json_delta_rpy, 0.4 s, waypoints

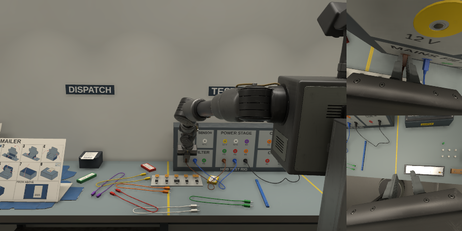R 432 -396 411, 38 20 -90, 34 -94 -6, 30. L 722 468 82, 53 4 -85, 8 -100 0, 11. Base. Camera -763 466 683, 97 5 -22, 6 -100 2

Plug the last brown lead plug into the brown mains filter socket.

{"right": {"position": {"x": 2.8, "y": 0.5, "z": -0.8}, "rotation": {"roll": 0.0, "pitch": 0.1, "yaw": 0.0}}, "left": {"position": {"x": -17.8, "y": -0.9, "z": 22.4}, "rotation": {"roll": -0.1, "pitch": -0.5, "yaw": -1.2}, "grip": 0.30}, "base": {"forward": 0.3, "left": 0.0, "turn_left": -0.1}}
